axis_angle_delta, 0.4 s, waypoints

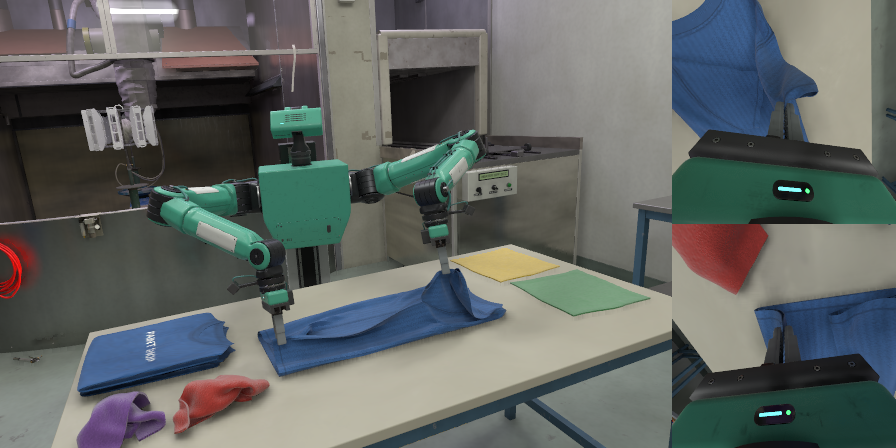R 727 -140 866, 24 5 -97, -95 -20 -25, 4. L 656 312 963, 21 9 -97, 93 -33 17, 3. Base. Camera 1737 -129 1383, -96 14 -23, 16 98 -7

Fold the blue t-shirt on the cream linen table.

right position: -0.1 0.0 -0.1; rotation: 0.19 -0.98 0.00 1.2; gripper: 0.2
left position: -0.6 -0.1 -0.2; rotation: 0.19 -0.98 0.00 1.5; gripper: 0.1
base: 0.0 0.0 0.0
